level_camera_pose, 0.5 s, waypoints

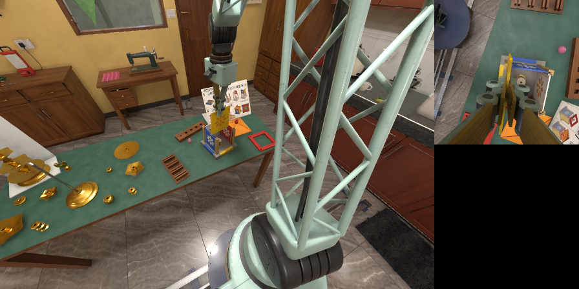R 9 446 627, -2 100 -2, -62 0 78, 3. Camera 1585, 0 75 66, 100 0 0
R502612407498600498438500578003

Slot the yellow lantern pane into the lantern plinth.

R511621414500600500439500579000
